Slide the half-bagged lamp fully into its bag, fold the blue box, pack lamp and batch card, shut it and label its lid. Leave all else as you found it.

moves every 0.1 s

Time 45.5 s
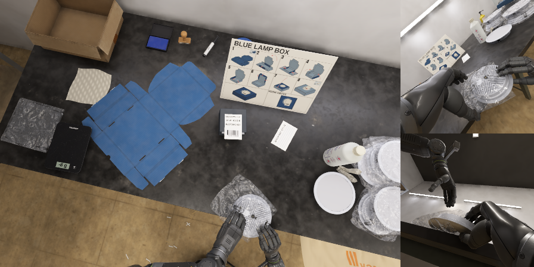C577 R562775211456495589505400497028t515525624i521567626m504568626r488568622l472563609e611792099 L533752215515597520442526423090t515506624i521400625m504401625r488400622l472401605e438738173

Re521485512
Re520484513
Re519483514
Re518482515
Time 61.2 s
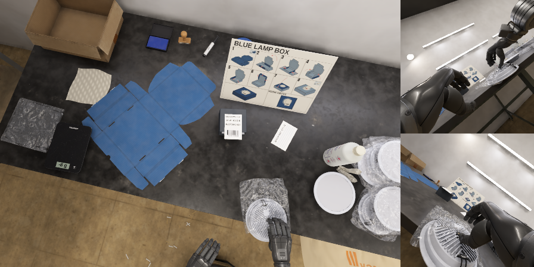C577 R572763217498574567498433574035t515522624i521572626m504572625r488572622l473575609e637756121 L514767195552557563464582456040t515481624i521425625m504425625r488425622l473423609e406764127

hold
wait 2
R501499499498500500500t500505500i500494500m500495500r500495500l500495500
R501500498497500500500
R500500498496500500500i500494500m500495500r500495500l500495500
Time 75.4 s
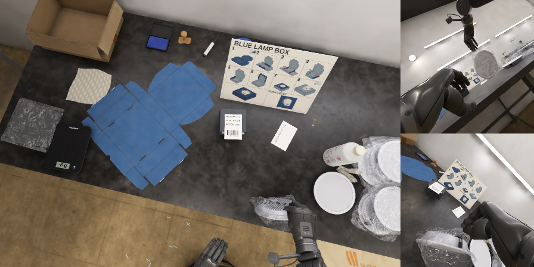C577 R576718236504596527511473596000t512543624i522548625m506552628r488547622l472549609e619714146 L521763196551556565466583455045t515483624i521423625m504423625r488423622l473420609e416770135

L540477504501495500500e549519535
L539476504501495499500e552515533
L540477504502495499500e555513529
L540477504502495499500
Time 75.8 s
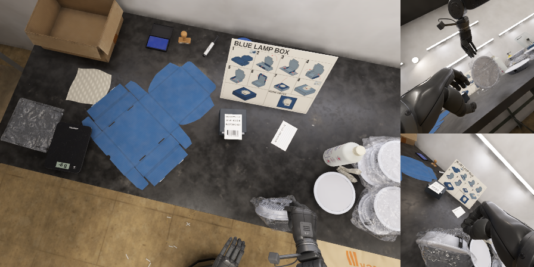C577 R576718236504596527511473596000t512543624i522548625m506552628r488547622l472549609e619714146 L539753199546555570470584454046t515483624i521423625m504423625r488423622l473420609e436777148

L540478505502495499500
L540480504502494499500
L541481504503493498500e560504513
L542483502504493498500e559501509
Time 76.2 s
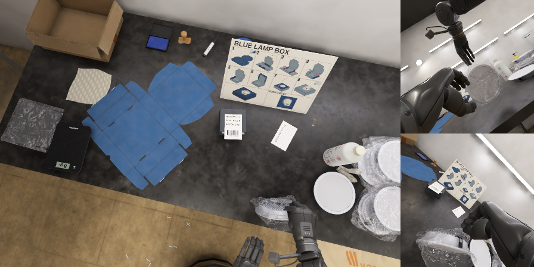C577 R576719236504596527511473596000t512543624i522548625m506552628r488547622l472549609e619714146 L555745202540552575475585454046t515483624i521423625m504423625r488423622l473420609e459780155

L542485502504492498500e557499505
L540487501504492498500e554498501
L527491500503494498500
hold
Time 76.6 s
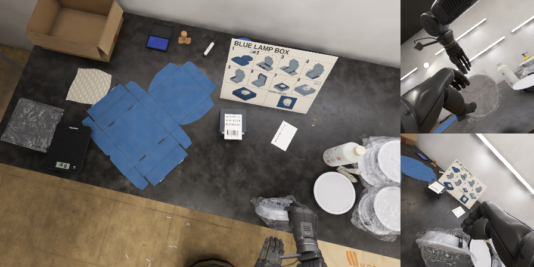C577 R576719236504596527511473596000t512543624i522548625m506552628r488547622l472549609e619714146 L570740203534547581482588456046t515483624i521423625m504423625r488423622l473420609e480779156

hold
hold
hold
hold
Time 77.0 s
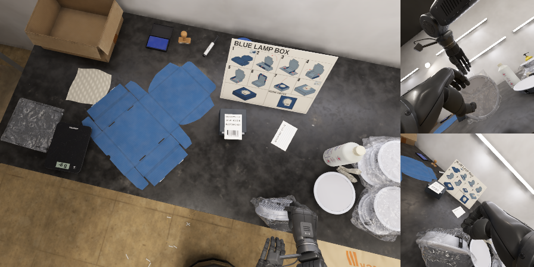C577 R576718236504596527511473596000t512543624i522548625m506552628r488547622l472549609e619714146 L570740203534547582482588457046t515483624i521423625m504423625r488423622l473420609e480779156

hold
L498499499
hold
L498499499
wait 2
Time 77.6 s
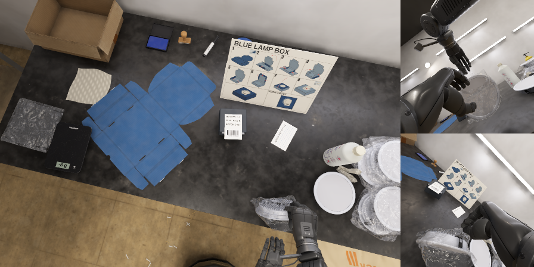C577 R576718236504596527511473596000t512543624i522548625m506552628r488547622l472549609e619714146 L569741203534547582482588457046t515483624i521423625m504423625r488423622l473420609e480780156

L503499506
L508500513
L511500517
L511500517
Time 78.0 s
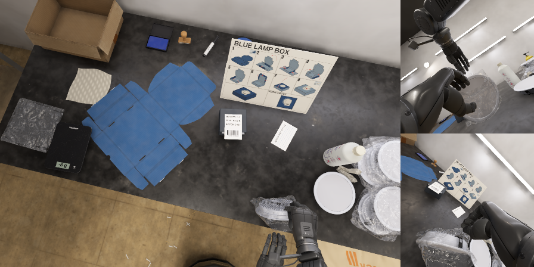C577 R576718236504596527511473596000t512543624i522548625m506552628r488547622l472549609e619714146 L572741208534547582482588456046t515483624i521423625m504423625r488423622l473420609e482778157

L510499517
L510500517e506491507
L510500516
L509500515
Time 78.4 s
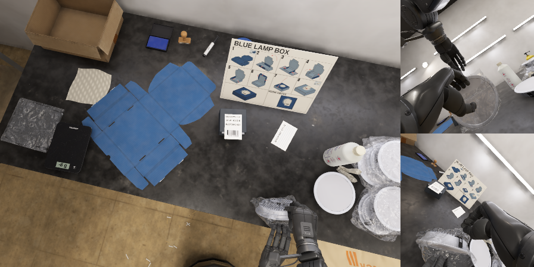C577 R576718236504596527511473596000t512543624i522548625m506552628r488547622l472549609e619714146 L576741215534547582482588457046t515483624i521423625m504423625r488423622l473420609e484775159

L506500510
hold
hold
hold
